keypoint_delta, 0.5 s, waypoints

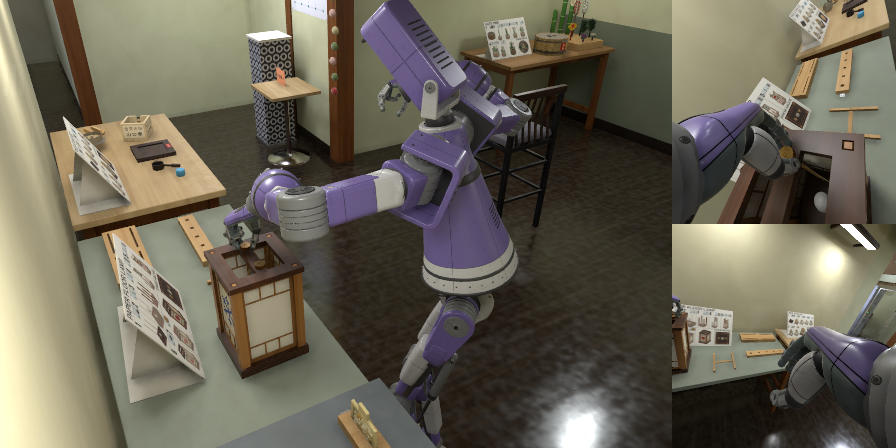R 174 605 1765, -31 91 -28, -94 -26 21, 38, tips 15 20 124, 23 73 126, 6 73 125, -10 40 66. L -253 784 1231, 0 100 0, 94 0 -34, 21, tips 22 -29 124, 24 -64 126, 6 -64 125, -10 -43 56. Base. Camera 1095, -1 51 86, 100 2 0

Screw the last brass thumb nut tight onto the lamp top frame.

R500500500504501498496499500t499500500r500500500 L499501498506500525495500473t492502500i500503500m500501500r500502510 B500500500
